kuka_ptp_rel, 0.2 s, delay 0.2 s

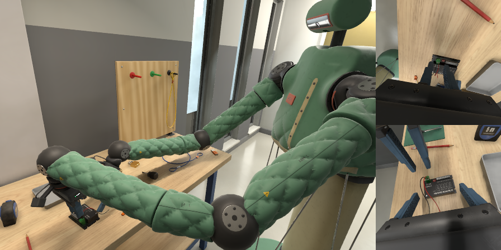R joints 43 9 -43 76 -137 61 -13, 948 110 51, 42 53 -73, 78 -62 0, 100. L joints 60 22 -51 61 62 -98 -100, 970 182 78, -10 -13 -99, 78 -63 0, 26. Torso joints 750. Camera 701 758 613, -13 -93 -35, -99 11 7

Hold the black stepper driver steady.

R: PTP_REL {A1 0.20, A2 -0.69, A3 -0.24, A4 -1.65, A5 0.02, A6 -0.99, A7 -0.57}
L: PTP_REL {A1 -0.62, A2 -0.28, A3 -0.11, A4 -0.38, A5 -0.37, A6 0.75, A7 0.32}
